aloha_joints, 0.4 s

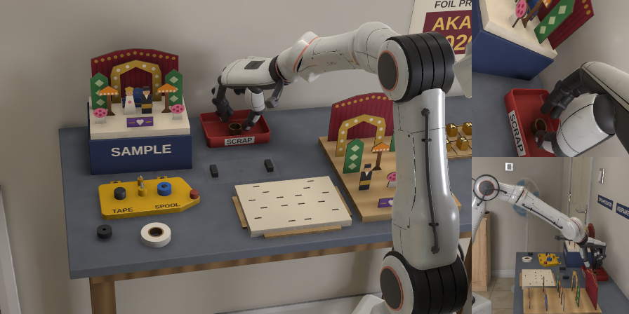R joints 40 17 104 50 29 -96, 636 -353 47, 19 -18 -97, 98 1 19, 32, tips 22 39 177, 33 91 179, 9 94 178, -14 61 79, -31 59 72. Torso joints 337. Camera -136 987 1025, 41 -71 -58, -85 -52 4
[0.691, 0.296, 1.808, 0.873, 0.515, -1.675, 0.23, 0.022, 0.039, 0.177, 0.033, 0.091, 0.179, 0.009, 0.094, 0.178, -0.014, 0.061, 0.079, -0.031, 0.059, 0.072, 0.337]

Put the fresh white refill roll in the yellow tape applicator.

[0.632, 0.124, 1.920, 0.654, 0.497, -1.359, 0.24, 0.022, 0.040, 0.177, 0.033, 0.093, 0.178, 0.009, 0.093, 0.177, -0.014, 0.058, 0.088, -0.030, 0.057, 0.080, 0.337]
